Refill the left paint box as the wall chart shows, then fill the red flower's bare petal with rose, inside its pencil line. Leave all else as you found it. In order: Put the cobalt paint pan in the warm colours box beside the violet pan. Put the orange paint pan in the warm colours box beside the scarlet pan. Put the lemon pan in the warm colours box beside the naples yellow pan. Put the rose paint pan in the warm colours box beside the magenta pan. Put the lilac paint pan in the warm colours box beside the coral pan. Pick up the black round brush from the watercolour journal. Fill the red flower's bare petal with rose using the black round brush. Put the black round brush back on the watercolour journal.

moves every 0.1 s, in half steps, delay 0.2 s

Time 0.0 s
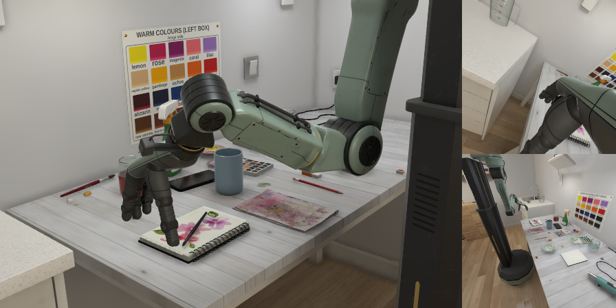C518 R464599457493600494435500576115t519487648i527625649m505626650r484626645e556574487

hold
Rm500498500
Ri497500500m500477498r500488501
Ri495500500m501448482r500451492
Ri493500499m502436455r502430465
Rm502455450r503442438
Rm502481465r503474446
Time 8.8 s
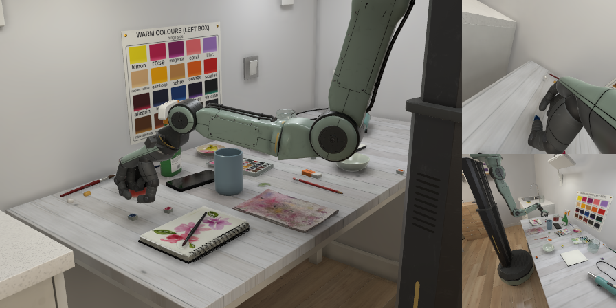C518 R439628546486598487423498564012t522535629i523579631m508553590r487548580e554575509

hold
hold
hold
R493510513
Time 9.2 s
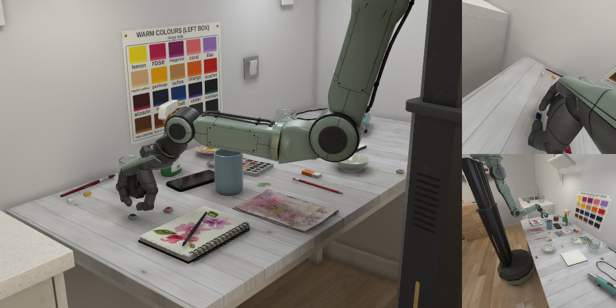C518 R439631546486598487426498567012t522535629i523579631m508553590r487548580e554575509

R489520525500502500500
R488528527
R489534522
R494532515
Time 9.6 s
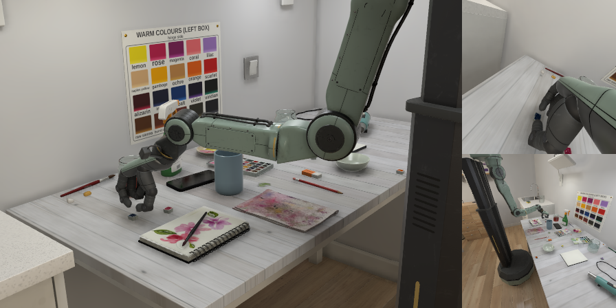C518 R438634549486598487426498567012t522535629i523579631m508553590r487548580e551574511

R498522505
R500512500
hold
hold
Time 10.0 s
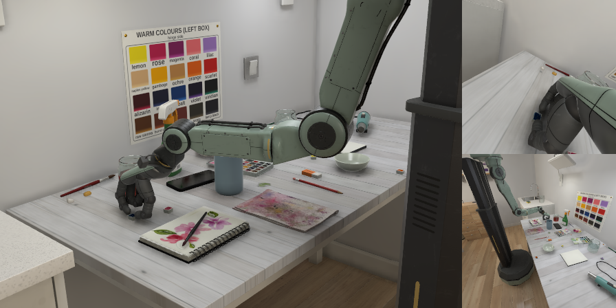C518 R436640552486598487426498567012t522535629i523579631m508553590r487548580e549573512

hold
Rt500504500i501496500
Rt500505500i501495500
Ri501495500
Ri500495500
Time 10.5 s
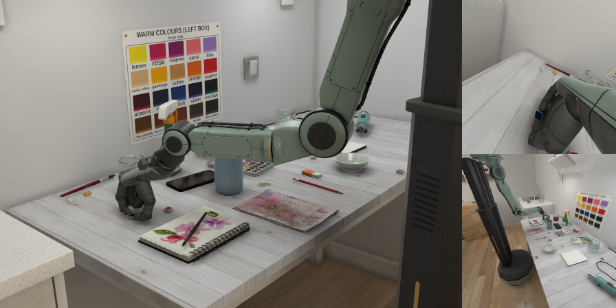C518 R436640552486598487426498567008t522537629i524576631m508553590r487548580e549573512

Rt500498499i500498499m500500499
Rt500500498i500498498m500500496r500500497
R500492500r500500496
R500480500t500503499i500497499m500500496
R500462500m500500496r500500497
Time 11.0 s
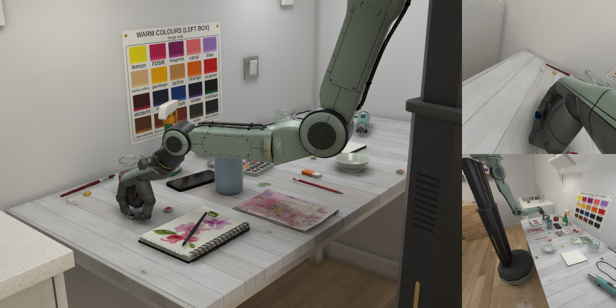C518 R436640552486598487426498567007t522537628i524573630m508553587r487549578e549573512

R500444500m500500496r500500497
R500428500m500500496r500500497
R500414500t500503499r500501497
R498404501
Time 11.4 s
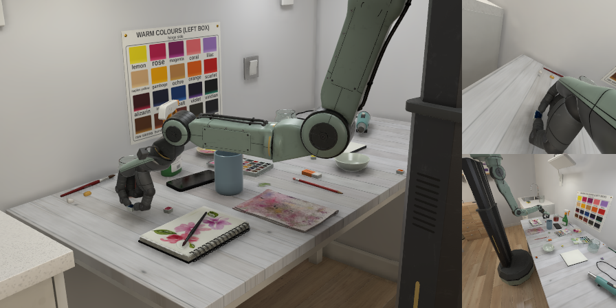C518 R436628552486598488426498567006t522537628i524572630m508553582r487549573e550574511

R498400501
R498404501
R500410500
R500422500
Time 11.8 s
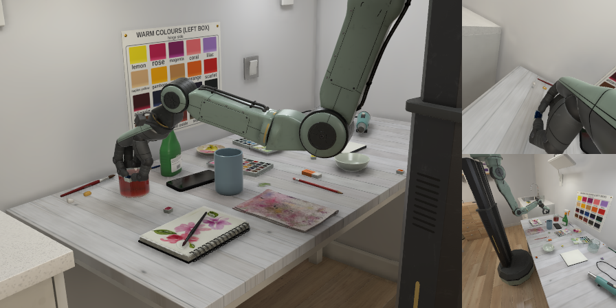C518 R436609552485598488426497568006t522538628i524572630m508553580r487550571e548573512

R497438499
R498460501
hold
R500496500
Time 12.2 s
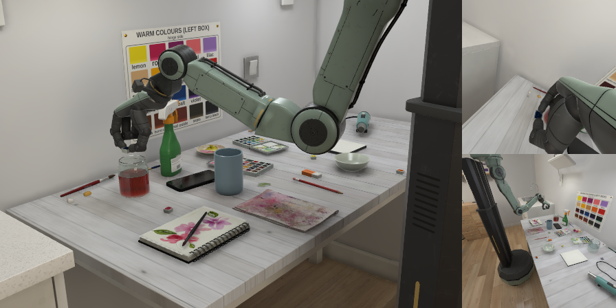C518 R436594552486598488426498568006t522538628i524572630m508553580r487550571e544571514

hold
hold
B500500498
B499500494
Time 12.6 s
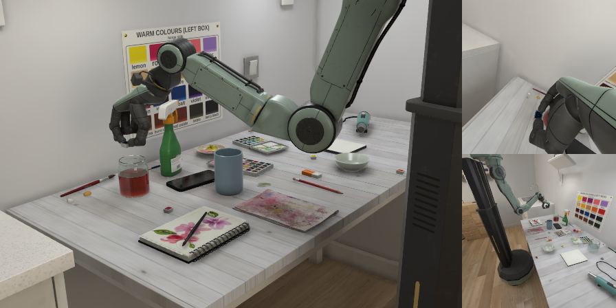C518 R436592552486598487426498567006t522538628i524572630m508553580r487550571e544571514

B497500487
B496500480
B495500473
R501500502 B493500467
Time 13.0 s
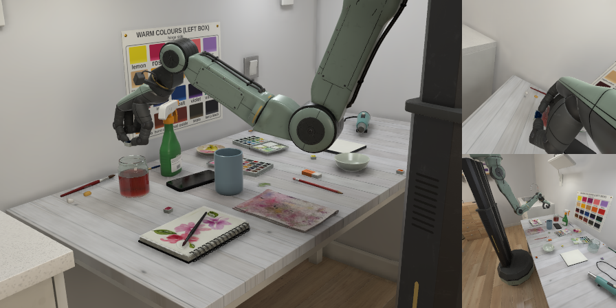C518 R440592558485598488429498571006t522538628i524572630m508553580r487550571e545571515

B492500462
B491500456
B490500451
R503500501 B490501446
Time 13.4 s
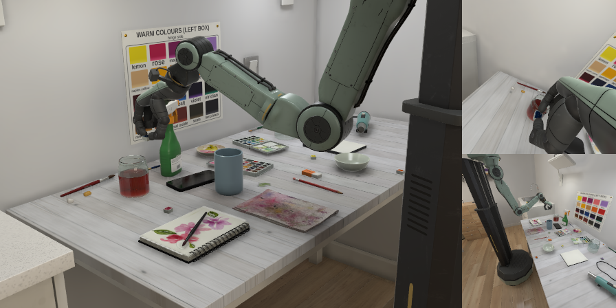C518 R450593570484598490437498578006t522538628i524572630m508553580r487550571e551571516

B489501442
R501500502 B488501439
B487501437
R500498500500502500500 B487501435
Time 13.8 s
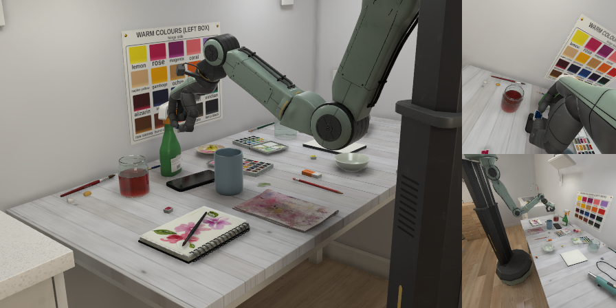C518 R470593589483598492452498588006t522538628i524572630m508553580r487550571e559571518

B486501434
B486501433
B487501432
B487501433
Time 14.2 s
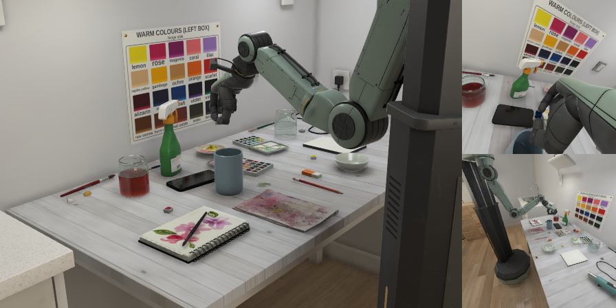C518 R497592605481598496471498596006t522538628i524572630m508553580r487550571e569571518

B487501435
B487501437
B488501439
B489501443
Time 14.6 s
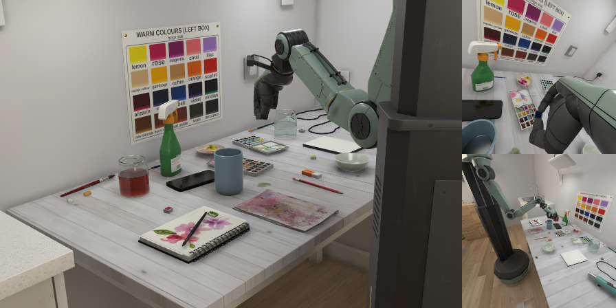C518 R526592616481598500491498600006t522538628i524572630m508553580r487550571e579571516

B489501447
B490501451
B491501456
R499500498 B492501462
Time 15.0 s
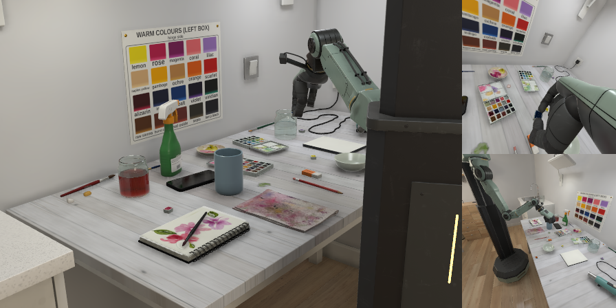C518 R551592620481598503508498600006t522538628i524572630m508553580r487550571e587571512

B494500467
R498500501 B495500473
B496500480
R498500501t501503500r500501500 B497500486
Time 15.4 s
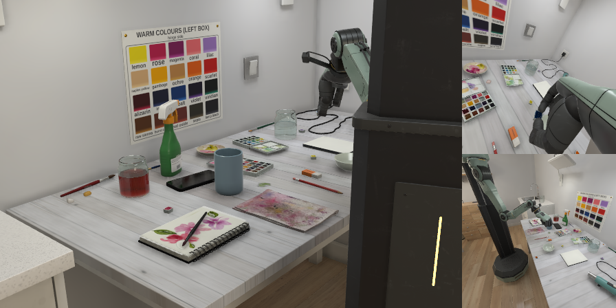C518 R567592621482598505519498598006t522538628i524572630m508553580r487550571e591571509

R497500499500498500500 B499500493
B503500498
B512500500
B524500500
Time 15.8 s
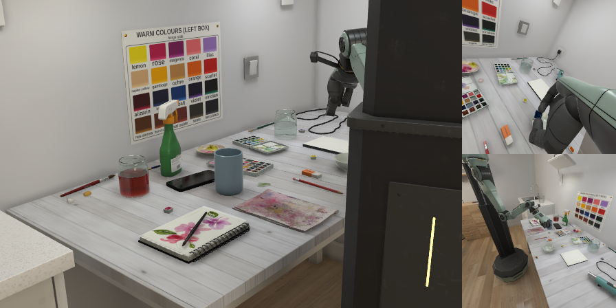C518 R570592621482598506520498598006t523538629i524573631m508553580r487550571e592571509

B535500499
B544500498
B551500498
B554500499
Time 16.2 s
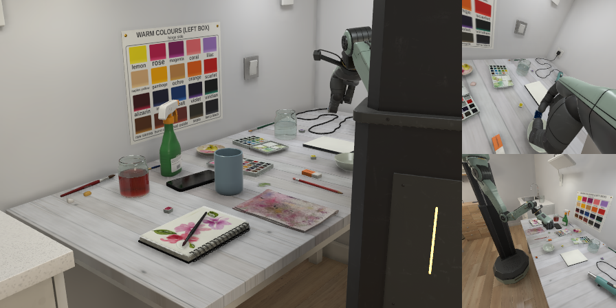C518 R577593636482598506520498598006t523538629i524573631m508553580r487550571e598571522

B555500499
B554500500
B549500500
B542500500
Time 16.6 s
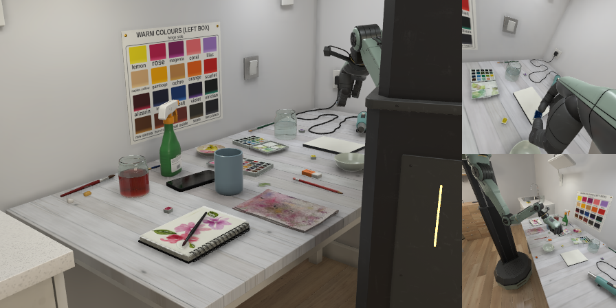C518 R586593656482598505520498598006t523538629i524573631m508553580r487550571e608571544

B533500500
B522500500
B510500500
hold
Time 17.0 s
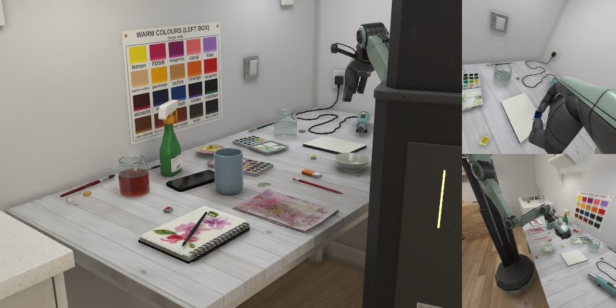C518 R593593670482598505520499598006t523538629i524573631m508553580r487550571e615571558

hold
hold
hold
hold
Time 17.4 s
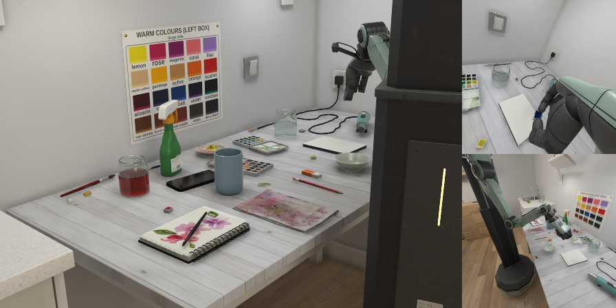C518 R593592670482598506520498598006t523538629i524573631m508553580r487550571e615571558

hold
hold
R488502491507498508500
R477508483513494515500
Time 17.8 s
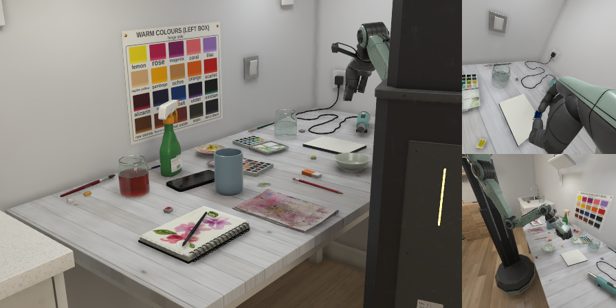C518 R593592670482598506520498598006t523538629i524573631m508553580r487550571e615571558

R463514475520490523500
R453518469523486528500
R444522462524480535500
R440522463525476536500
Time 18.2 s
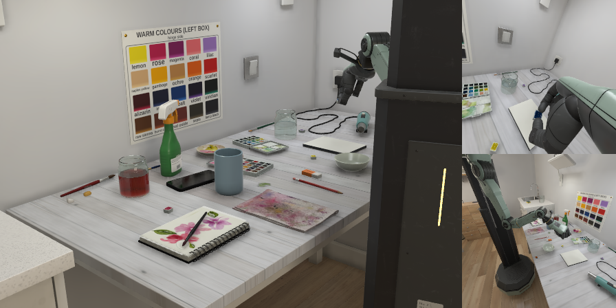C518 R584595665466593516514488598006t523538629i524573631m508553580r487550571e617575546

R439522465520474535500
R441522469515474531500
R438524471511470528500
R427526468507464526500
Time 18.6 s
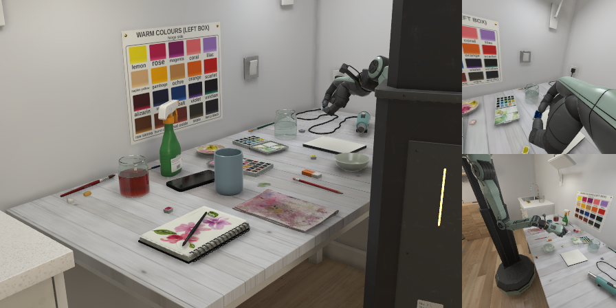C518 R570599658441579520500475597006t523538629i524573631m508553580r487550571e619577534

R417528466506460519500
R404530467503456510500
R396530466500454496500
R396530469504456482500
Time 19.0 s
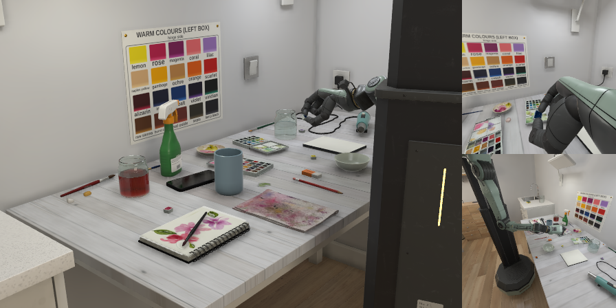C518 R551605650428570503475470592006t523538629i524573631m508553580r487550571e618576537

R403532474509460472500
R413534475513466465500
R423536477518474462500
R432540481524480461500
